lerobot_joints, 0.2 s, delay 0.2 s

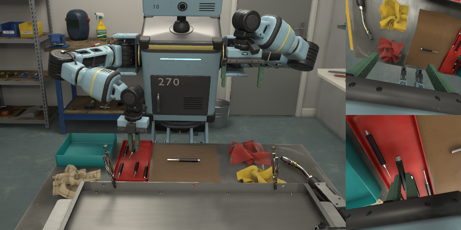R joints 116 41 -109 117 -95 75 -97, 420 -168 60, 1 0 -100, 10 99 0, 12. L joints 122 41 -68 103 -75 115 -113, 449 210 329, 0 0 -100, 0 -100 0, 110. Torso joints 447. Base. Camera 1607 13 659, -93 -3 -36, -3 100 1
{"right_j1.pos": 116.2, "right_j2.pos": 40.8, "right_j3.pos": -108.6, "right_j4.pos": 117.4, "right_j5.pos": -94.8, "right_j6.pos": 74.6, "right_j7.pos": -97.3, "right_grip.pos": 11, "left_j1.pos": 121.9, "left_j2.pos": 41.2, "left_j3.pos": -68.5, "left_j4.pos": 103.0, "left_j5.pos": -75.3, "left_j6.pos": 115.4, "left_j7.pos": -113.4, "left_grip.pos": 100, "t1.pos": 446.6, "forward.pos": 0.0, "left.pos": 0.0, "turn_left.pos": 0.0}

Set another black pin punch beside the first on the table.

{"right_j1.pos": 115.3, "right_j2.pos": 36.5, "right_j3.pos": -107.2, "right_j4.pos": 116.6, "right_j5.pos": -94.6, "right_j6.pos": 75.4, "right_j7.pos": -81.9, "right_grip.pos": 0, "left_j1.pos": 121.9, "left_j2.pos": 41.2, "left_j3.pos": -68.5, "left_j4.pos": 103.0, "left_j5.pos": -75.3, "left_j6.pos": 115.4, "left_j7.pos": -113.4, "left_grip.pos": 100, "t1.pos": 446.6, "forward.pos": -0.1, "left.pos": -0.1, "turn_left.pos": 0.0}
